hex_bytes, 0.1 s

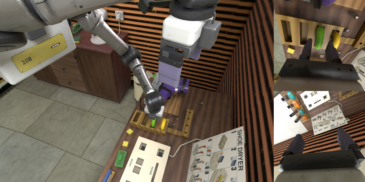R 83 211 278, 0 100 0, 58 0 82, 94. L 76 778 555, 7 98 19, 93 0 -37, 40. Base. Camera 878, -2 72 70, 100 3 0

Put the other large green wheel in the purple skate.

8008008008008008000007F77FD839800800800937800800800
